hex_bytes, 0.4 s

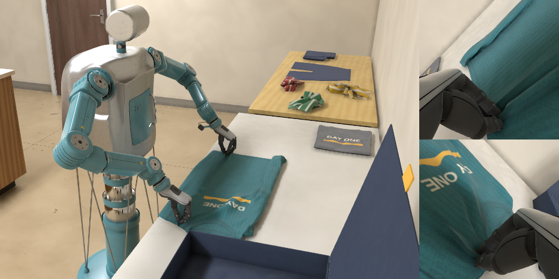R -86 873 1354, 3 100 -1, 96 -3 -28, 0, tips 16 36 126, 22 50 126, 8 50 127. L 97 874 1930, 3 100 -1, -96 3 29, 0, tips 14 -35 125, 21 -48 125, 2 -49 125. Base. Camera 890, 1 39 92, 100 -1 0

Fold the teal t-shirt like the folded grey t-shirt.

80D85E803800800800FFF8008008008008008008008008007FE7A1805800800800FFF800800800800800800800800800800800800
